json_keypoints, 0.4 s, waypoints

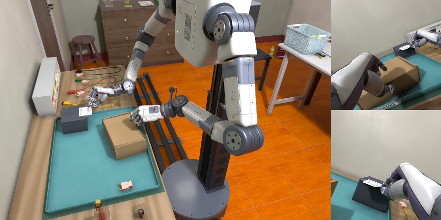R 530 -195 89, 76 36 -54, 60 -5 80, 0, tips 15 40 124, 17 49 125, 7 44 67, -10 40 59, -21 40 54. L 344 11 99, 41 -42 -81, -88 5 -47, 26, tips 15 -18 125, 15 -75 125, 6 -43 74, -10 -40 66, -21 -39 59. Base. Camera 540 865 792, -29 -75 -59, -94 35 1
{"right": {"points": [438.9, -238.7, 153.7, 523.9, -194.6, 80.7, 535.8, -195.5, 96.7], "thumb": [15.0, 39.7, 123.9], "index": [16.9, 49.5, 125.0], "middle": [6.7, 44.1, 66.9], "ring": [-9.6, 40.1, 59.1], "little": [-21.2, 39.6, 53.7]}, "left": {"points": [295.4, 61.2, 196.3, 323.8, 12.6, 87.8, 364.7, 10.1, 109.5], "thumb": [15.0, -17.9, 124.5], "index": [14.6, -75.2, 125.0], "middle": [6.4, -43.3, 74.4], "ring": [-9.8, -39.8, 66.0], "little": [-21.2, -39.5, 59.1]}, "base": [0.0, 0.0, 0.000]}

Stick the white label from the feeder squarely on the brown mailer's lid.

{"right": {"points": [458.5, -239.7, 175.8, 529.6, -194.9, 89.5, 544.1, -196.0, 103.2], "thumb": [17.2, 58.9, 115.9], "index": [20.4, 28.7, 115.3], "middle": [6.6, 44.2, 63.5], "ring": [-10.1, 41.5, 56.5], "little": [-21.3, 40.8, 51.4]}, "left": {"points": [295.7, 60.7, 195.9, 324.1, 12.1, 87.4, 364.8, 9.6, 109.1], "thumb": [15.6, -18.4, 124.0], "index": [14.5, -75.2, 125.0], "middle": [6.4, -43.3, 74.5], "ring": [-9.9, -39.9, 66.4], "little": [-21.0, -39.4, 59.5]}, "base": [-0.1, -0.2, 0.000]}
